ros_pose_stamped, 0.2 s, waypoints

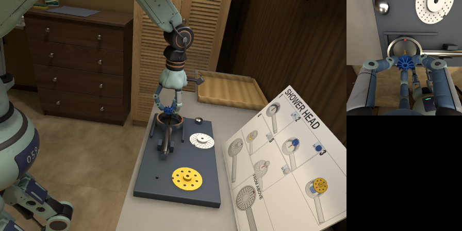R 489 143 103, 1 1 -100, -63 -78 -1, 36, tips 0 -23 146, 24 13 146, -24 14 146. Base. Camera 379 -595 521, 14 84 -52, 99 -10 12
pose: {position: {x: 0.4891, y: 0.1435, z: 0.1029}, orientation: {x: -0.943, y: 0.334, z: -0.005, w: 0.006}}
gripper: {position: 0.0357}
thumb: {thumb_x: 0.0000, thumb_y: -0.0232, thumb_z: 0.1462}
index: {index_x: 0.0235, index_y: 0.0134, index_z: 0.1459}
middle: {middle_x: -0.0236, middle_y: 0.0137, middle_z: 0.1465}
base: {forward: 0.0000, left: 0.0000, turn_left: 0.000}

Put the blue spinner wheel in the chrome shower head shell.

pose: {position: {x: 0.4929, y: 0.1431, z: 0.1020}, orientation: {x: -0.942, y: 0.335, z: -0.004, w: 0.003}}
gripper: {position: 0.0213}
thumb: {thumb_x: 0.0000, thumb_y: -0.0153, thumb_z: 0.1431}
index: {index_x: 0.0117, index_y: 0.0079, index_z: 0.1413}
middle: {middle_x: -0.0111, middle_y: 0.0070, middle_z: 0.1412}
base: {forward: -0.0008, left: -0.0004, turn_left: 0.000}
